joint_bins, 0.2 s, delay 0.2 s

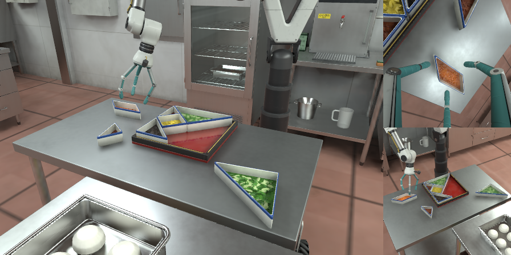R joints 24 117 -75 111 -112 32 -56, 202 -658 94, 13 -31 -94, -24 -93 28, 101, tips 0 -57 199, 49 28 200, -49 28 200. Torso joints 447. Base. Camera 1389 -301 531, -90 -8 -44, -8 100 -1

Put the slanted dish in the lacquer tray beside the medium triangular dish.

128 128 128 128 128 128 128 148 128 128 128 128 128 128 128 128 128 128 128 128 128
